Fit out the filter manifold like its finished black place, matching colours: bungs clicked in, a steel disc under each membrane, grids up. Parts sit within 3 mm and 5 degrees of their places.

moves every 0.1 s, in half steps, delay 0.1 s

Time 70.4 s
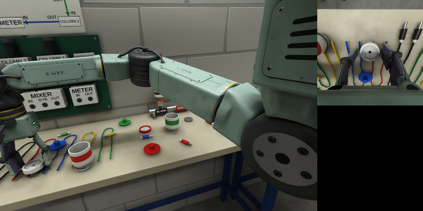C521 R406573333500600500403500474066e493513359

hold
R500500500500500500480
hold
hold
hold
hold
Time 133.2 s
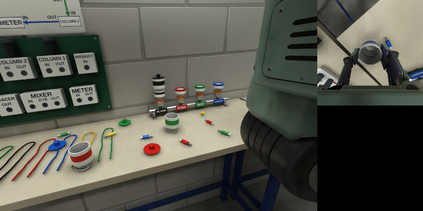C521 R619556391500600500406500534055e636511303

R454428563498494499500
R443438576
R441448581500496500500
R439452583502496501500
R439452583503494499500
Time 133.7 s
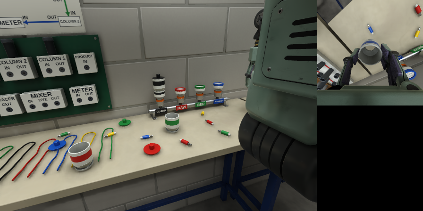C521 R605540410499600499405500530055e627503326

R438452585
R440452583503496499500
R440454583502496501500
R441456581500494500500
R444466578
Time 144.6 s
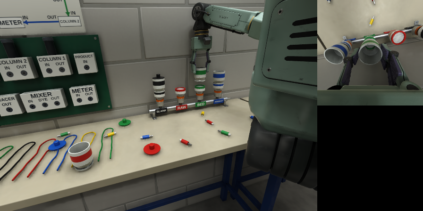C521 R553529435500600500400500493055e596500362

R501526503
R500520500
R500516500
hold
hold
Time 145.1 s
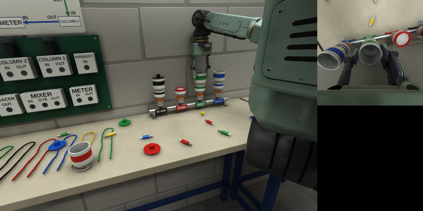C521 R554535435500600500400500494055e598503362

R500502500
hold
R500502500500500500517
hold
hold
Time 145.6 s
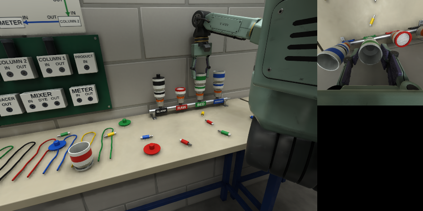C521 R554535435500600500400500494059e598503362

hold
hold
hold
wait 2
R500480500
R498458499
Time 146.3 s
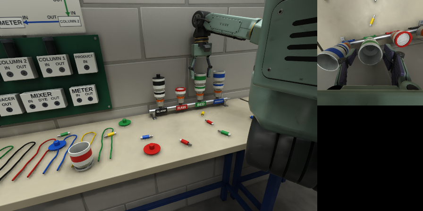C521 R554535435500600500400500494072e597502362

R490430492500498500500
R477420482
R453436459500496500500
R431464441
R420496431500496500500e507484485
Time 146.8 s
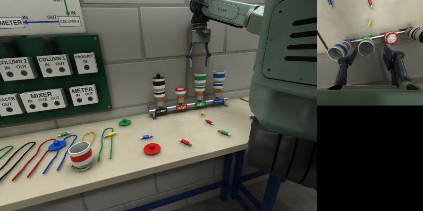C521 R547519429500600500400500491072e593494360

R416518430500496500500
R417528428498496499500
R415532427497496501500
R415532427497496501500
R415532427499496502500
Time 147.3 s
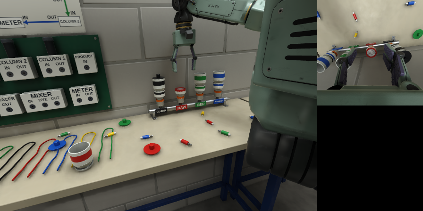C521 R525524411500600500401500488072e593493360

R416530430499496502500
R414530429499496502500e473492512
R416530430497496501500e465506524
R417530428498496499500e459520535
R417532428499496502500
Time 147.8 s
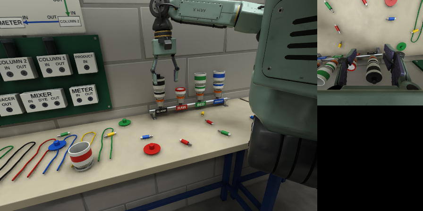C521 R504531392500600500401500484072e585494365

R414530429499496502500
R416528430499496502500e437512530
R416528430500496500500e429524535
R416530430499496502500
R416530430497496501500
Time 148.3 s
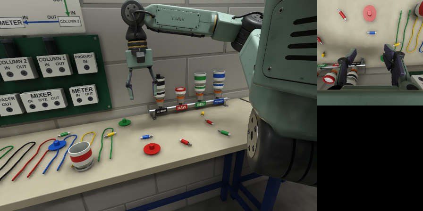C521 R482539373501600501402501481072e568497372

R418528430499496502500
R417528428500494500500e409522520
R417530428e403528518
R418530430499496502500
R416528430499496502500
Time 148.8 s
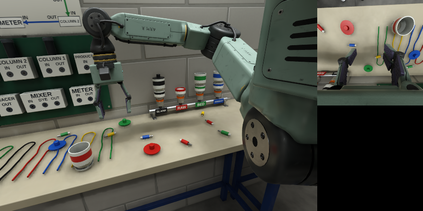C521 R460547354501600500403501477072e544500375

R420526431499496502500
R427526440499496502500
R442520453
R460514468
R477508480
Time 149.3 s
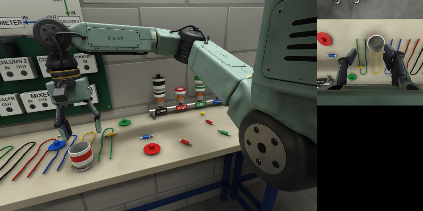C521 R442553339501600500403501474072e525501372

R490504492
hold
R500500500
hold
hold
hold
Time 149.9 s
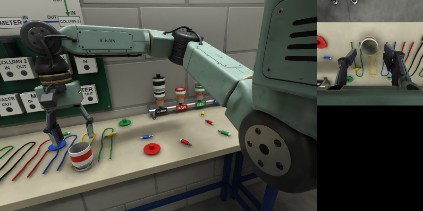C521 R440554337500600500403500474072e523501372

R502516501
R504534499
R504548499
R500548500
R500540500
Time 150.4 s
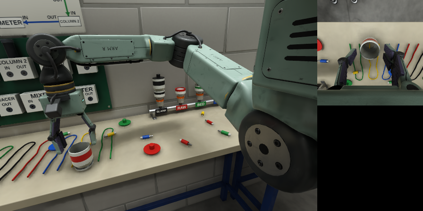C521 R441562337500600500403500474072e524505373

R500526500
R500512500
R500504500
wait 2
R500500500500500500480
hold
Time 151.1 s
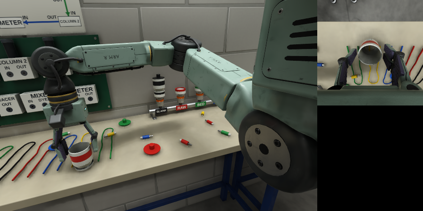C521 R441566337500600500403500474072e523506374

hold
hold
hold
hold
hold
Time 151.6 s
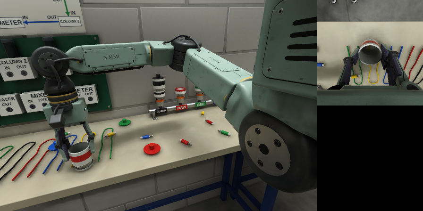C521 R441566337500600500403500474054e523506374

R500500500500498500497
hold
R500500500500500500500
R503492503
R510476508
R525462521
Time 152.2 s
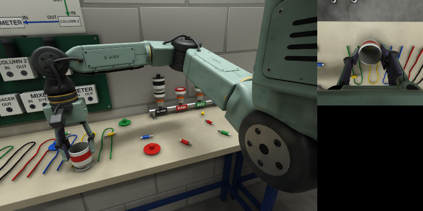C521 R441565337500600500403500474054e525506374

R546456539
R564458553
R576462563
R579468567
R581470567
